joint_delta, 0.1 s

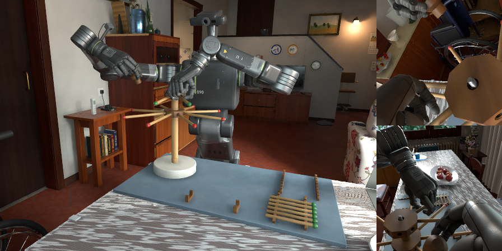R joints 98 44 -68 64 136 -94 -13, 489 -202 409, -51 40 -76, 53 84 8, 30, tips 15 25 125, 24 69 125, 6 69 126, -10 43 56, -22 42 51. L joints 94 24 -68 98 80 -78 19, 481 -20 319, 1 1 -100, -59 81 0, 8, tips 18 -31 106, 18 -63 108, 7 -44 70, -10 -41 62, -21 -38 56. Torso joints 272. Base. Camera 1424 279 476, -93 -27 -24, -28 96 1

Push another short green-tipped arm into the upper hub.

R500500500500500500500485t501512498i499495498m500494498r500499500l500500500 L507498504496506494499499t500500500i500500500m499501504r500500502l500500502 B500500500
